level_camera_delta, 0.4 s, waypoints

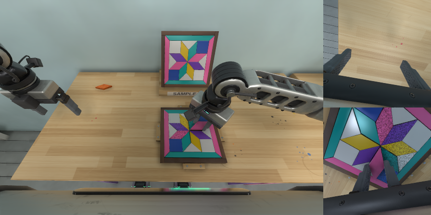R 143 384 196, 0 100 0, -70 0 71, 30. L -347 334 219, 0 100 0, 100 0 -1, 110. Base. Head 0 55. Camera 1286, 0 82 57, 100 0 0

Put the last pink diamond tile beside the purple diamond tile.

R500504501500500500488 L500500500500500500500
